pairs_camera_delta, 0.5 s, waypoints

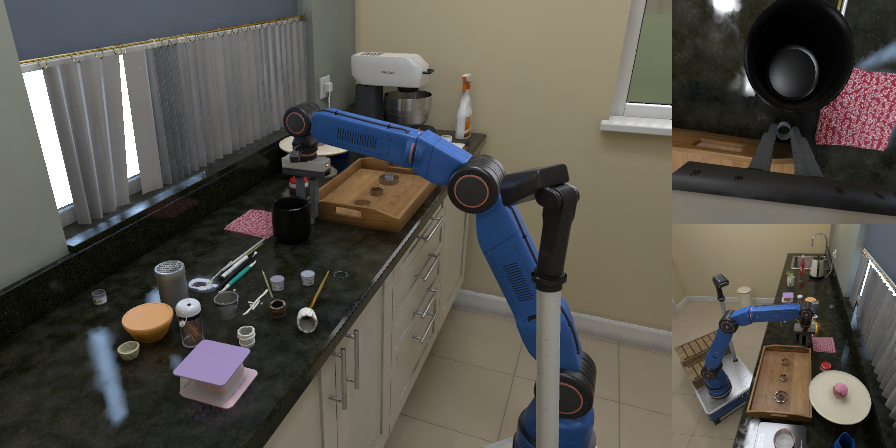R -79 -33 1581, 3 91 41, -91 -15 39, 27. Camera 666, -2 -91 -42

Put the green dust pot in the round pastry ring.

position x=+14 y=-90 z=-32 rotation rx=+0.6 ry=+4.7 rz=+2.0 grip=-4
